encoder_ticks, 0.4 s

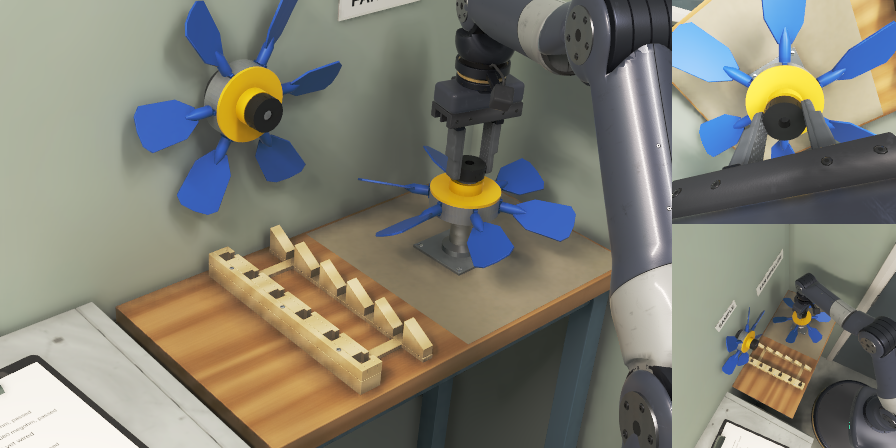R joints 36 47 53 0 80 167, 525 -332 136, 0 1 -100, 39 92 1, 40. Torso joints 507. Base. Camera -160 814 831, 53 -67 -52, -76 -64 5
2454,2586,2654,2051,2957,3948,40,507,0,0,2048

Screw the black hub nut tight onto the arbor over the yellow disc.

2454,2586,2656,2051,2953,3931,53,507,0,0,2048
